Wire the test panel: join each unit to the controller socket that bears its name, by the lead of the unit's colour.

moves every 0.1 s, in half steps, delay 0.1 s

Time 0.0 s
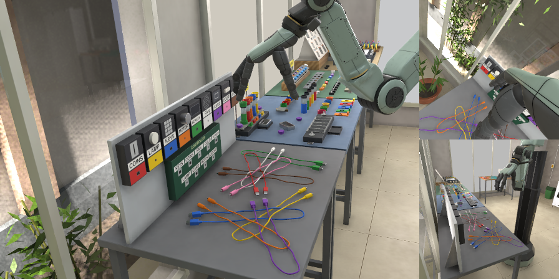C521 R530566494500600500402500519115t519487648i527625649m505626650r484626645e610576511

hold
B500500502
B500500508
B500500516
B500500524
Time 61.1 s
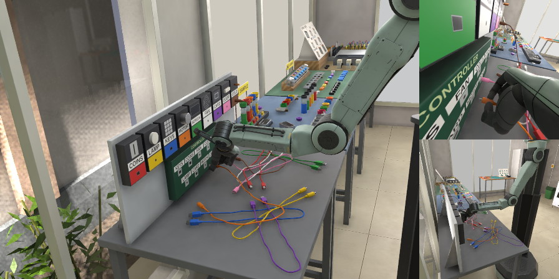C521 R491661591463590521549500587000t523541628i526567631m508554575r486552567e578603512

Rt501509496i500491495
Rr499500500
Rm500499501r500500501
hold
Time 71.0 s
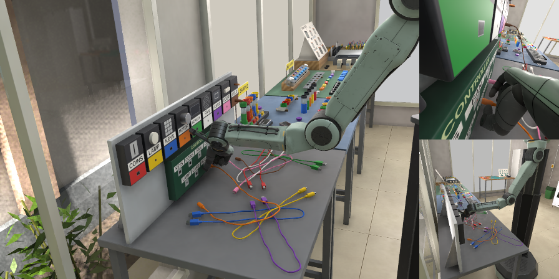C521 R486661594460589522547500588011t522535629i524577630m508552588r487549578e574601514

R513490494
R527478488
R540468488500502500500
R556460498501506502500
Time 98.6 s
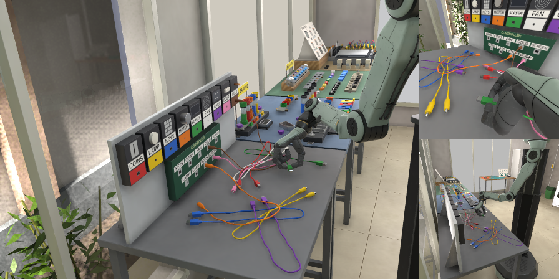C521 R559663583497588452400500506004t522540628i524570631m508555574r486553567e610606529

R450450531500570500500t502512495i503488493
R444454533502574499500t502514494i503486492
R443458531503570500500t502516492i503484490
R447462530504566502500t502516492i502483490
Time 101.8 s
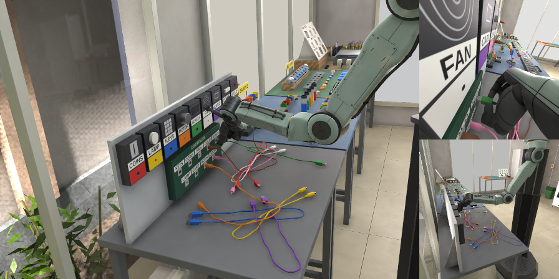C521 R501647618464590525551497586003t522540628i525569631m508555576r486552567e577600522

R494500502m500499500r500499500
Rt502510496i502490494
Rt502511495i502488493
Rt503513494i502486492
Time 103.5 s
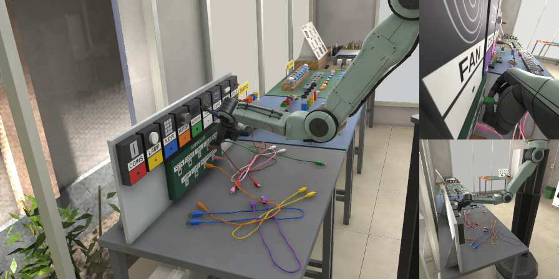C521 R498647619462588527552496585001t520542628i525571632m508554576r486552567e575599524

R483498501501498502500
hold
hold
R487496500t504515493i504482490
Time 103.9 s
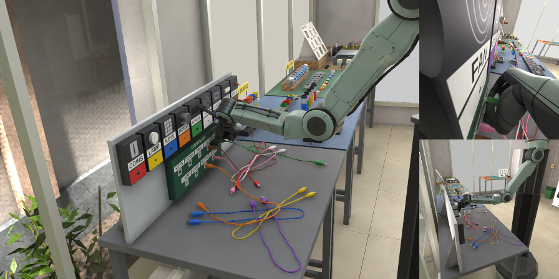C521 R496647619461588527552497585001t520542627i524571632m508554576r486552567e574598524

R490496500t501500500i500499500
R493496501t500499500i500501500
R498496501
R512500498t500499500i500500499
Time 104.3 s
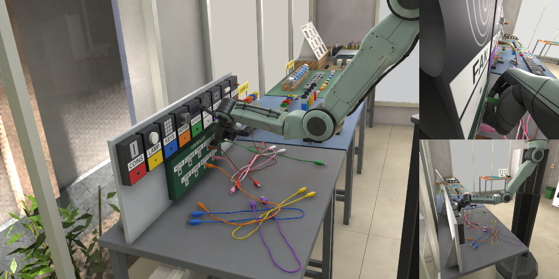C521 R495646619460588527552497586003t519541627i523573633m508554576r486552567e574598524

R521500493t500498500i500500499
R526502491t500495500i499504499m500500501r500500501
R525502490t502494500i500505498m500499506r500498506
R521502491t502497501i500502499m500498509r500497508
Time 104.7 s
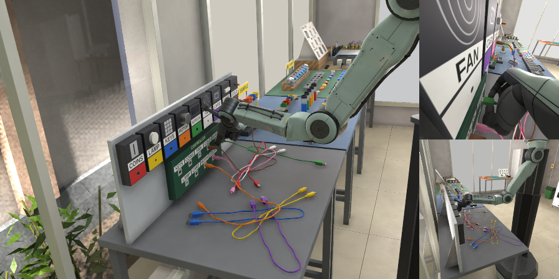C521 R500647618461588527552496586008t520537627i523576632m508554576r486551568e579601521

R513502494t502501501m500498509r500497508
R507502496m500500507r500499506
R502500499i500499500r500500504
Rm500501503
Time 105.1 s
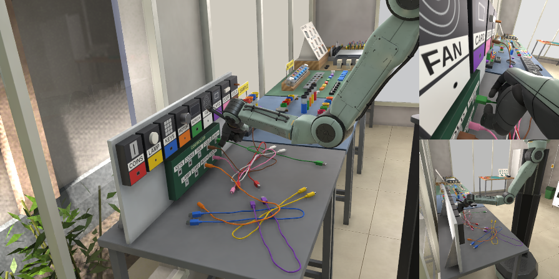C521 R503647617461588527552496586008t522537628i523577631m508552587r486548577e581602520

hold
Ri500498499r500500501
Rt500503501i500495500
Rt500503500
Rt500503500i500495500
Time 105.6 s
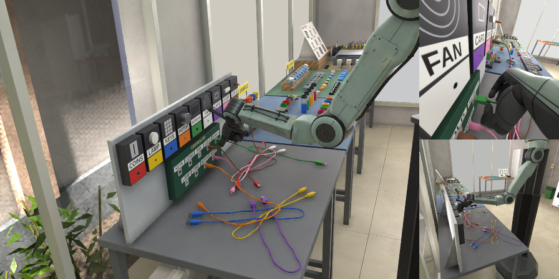C521 R502647617461588527552496586006t522538629i524574631m508552589r486548580e580602520

Rt500503500i501495500
Ri501495500
Rt500503500i500498500
Rt501502498i501496497
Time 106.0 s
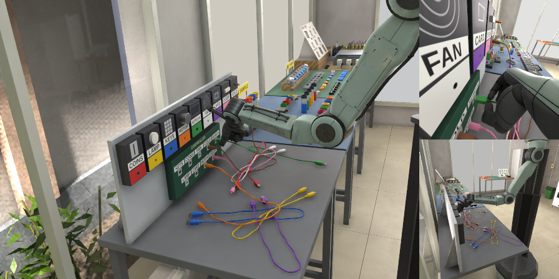C521 R503647617461588527552496586000t522541629i524569632m508552589r486548580e580602520

Rt501510494i502489493m500500497r500500497
Rt503517490i504482489m500500496r500500496
Rt503520489i504481488m500500496
Rt503521489i504480488m500500496r500500496
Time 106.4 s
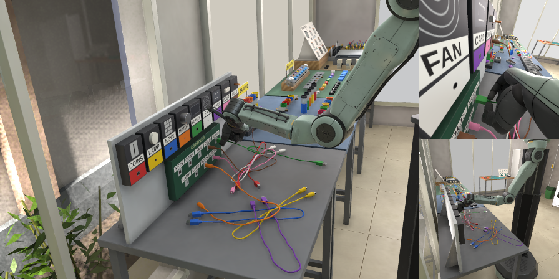C521 R503647617461588527552496586000t522541629i524568631m508553586r486548577e580602520

Ri504480487m500500496
Rm500500496r500500497
Rt503520488i504479486m500500496r500501497
hold
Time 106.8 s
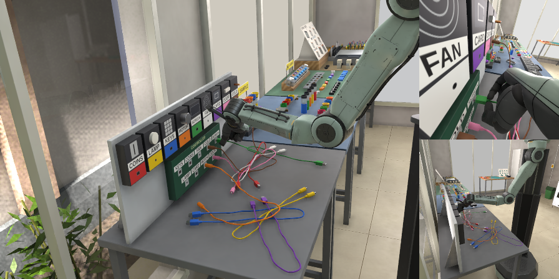C521 R503647617461588528552496586000t522542629i525569632m508553580r486549572e580602520

R496500501m500500497r500501497
R493500501
R487500503m500501497r500501498
R483498504
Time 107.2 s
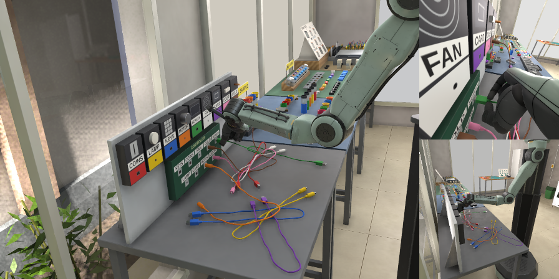C521 R502647617461588528552496585000t521542629i524569632m508553577r486550569e580602521

R478498505r500502498
R474498506
R472498507
R472498507
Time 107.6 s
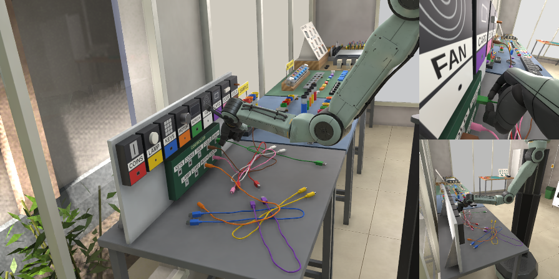C521 R501647618461588528552496585000t520542629i524569632m508554576r486552567e578601522

R478498508
R480500511
R480502511
R481502508
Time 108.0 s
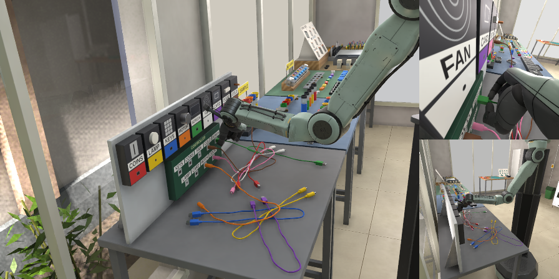C521 R500647618461588528552497585001t519542629i524569632m508554576r486552567e578600522

hold
hold
hold
R481500505t505517491i504482489
R485500504t504514493i503485491
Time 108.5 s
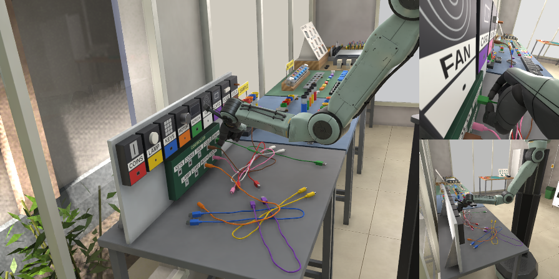C521 R500647618461588528552496585001t519542629i524569632m508554576r486552567e578601522

R493502504t504512494i503486492
R498502501t504510495i502488493
R501502502t504509495i502489494
R503500500t503509496i502490495
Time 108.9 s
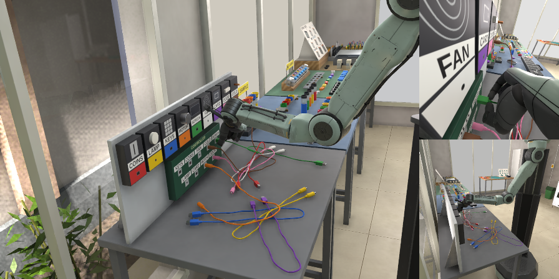C521 R501647618460588528552496586001t520541629i524569632m508554576r486552567e579601521

R503500500t503508496i502491495
R502500499t502508496i502492496
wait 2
Rt501506497i501494497
Rt500502499i500498499
Rt500499500i500501500
hold
Rt500499500i500501500
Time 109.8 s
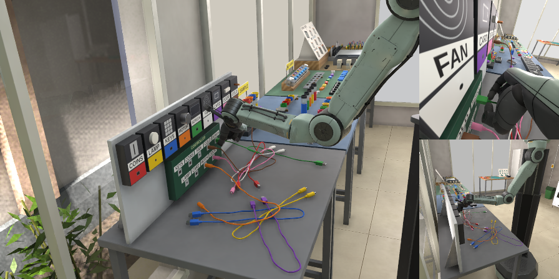C521 R501647618461588527552496586003t521540629i525569632m508554576r486552567e579601521

Rt500498500i500501500
Rt500496500i500503500
Rt500494500i499508500m500499504r500498503
Rt500494500i498508499m500498508r500497507
Rt501497500m500498509r500497508
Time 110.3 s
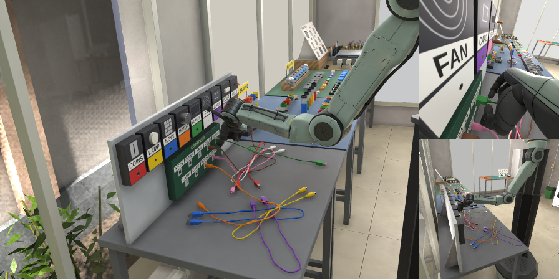C521 R501647618461588527552496586010t521535629i524575631m508553578r486550569e579601521

Rt501500500m500500508r500499507
Rm500501505r500500505
Rm500501503r500500504
hold
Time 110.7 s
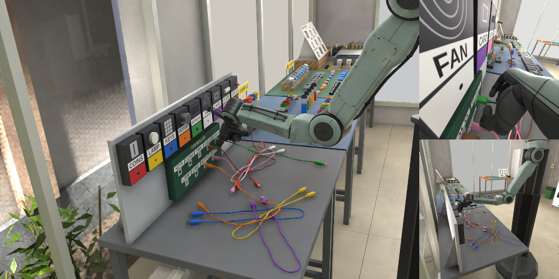C521 R501647618461588527552496586013t522534629i523579631m508552588r486548579e579601521

Rm500500501
R506496498
R513492494
R523482487
R533472478499496498500
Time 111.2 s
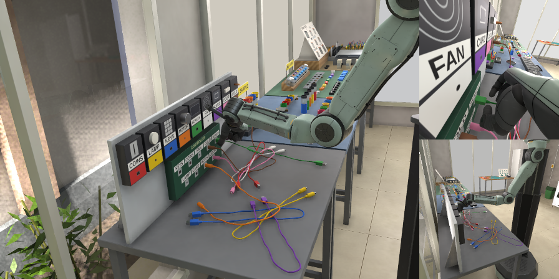C521 R503646617461588527552496586013t522534629i523579631m508552589r486548580e582603519

R538470461496480495500
R541472446494464492500
R535480432491452489500
R526488424489442486500
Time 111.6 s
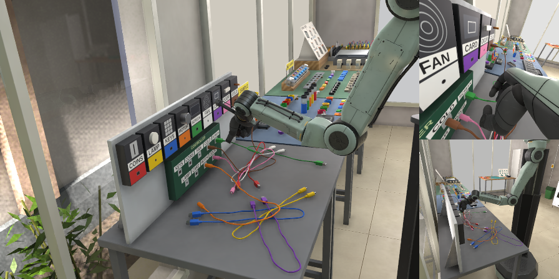C521 R511639606460590517534497594013t522534629i523579631m508552589r486548580e594609512

R516492419490436482500
R507492414492432481500
R500498409493430479500
R502506408496428480500
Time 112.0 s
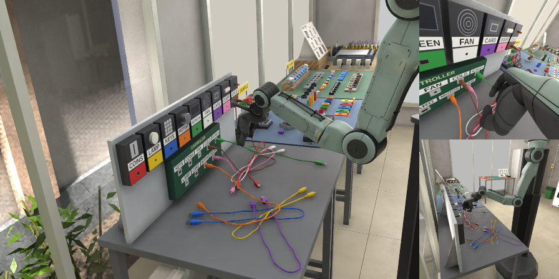C521 R515638589469595496492501600013t522534629i523579631m508552589r486548580e600611507

R506516407501426479500
R510530409502424477500
R510542411503426479500
R510548414508426481500
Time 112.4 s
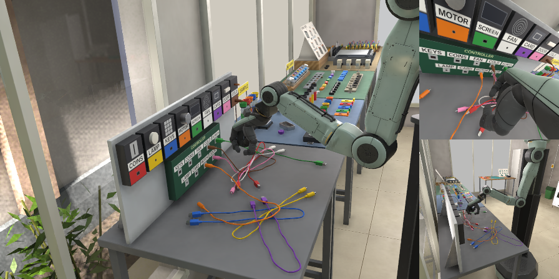C521 R517642568491599486441507581013t522534629i523579631m508552589r486548580e605613502

R511554416510424481500
R510556417513424484500
R508560428513432487500
R507562442511442491500
